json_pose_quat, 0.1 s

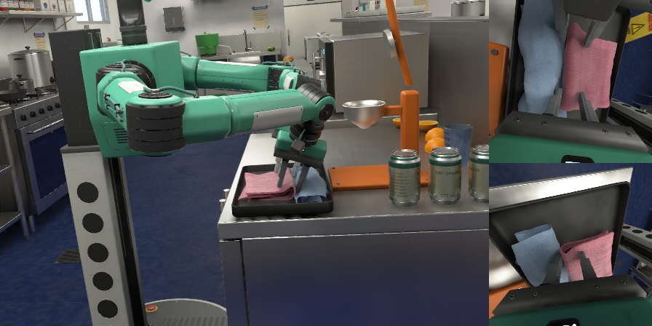R 473 -320 40, -30 24 -92, -95 -2 30, 34. L 463 -212 41, -30 -25 -92, -95 0 31, 34. Base. Camera 490 -1461 408, -10 96 -26, 99 8 -8
{"right": {"position": [0.473, -0.320, 0.040], "rotation": [0.025, 0.686, -0.701, -0.192], "gripper": 0.034}, "left": {"position": [0.463, -0.212, 0.041], "rotation": [0.198, 0.708, -0.677, -0.024], "gripper": 0.034}, "base": [0.000, 0.000, 0.000]}

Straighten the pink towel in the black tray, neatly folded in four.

{"right": {"position": [0.474, -0.320, 0.041]}, "left": {"position": [0.464, -0.212, 0.043], "rotation": [0.194, 0.709, -0.678, -0.023], "gripper": 0.037}}
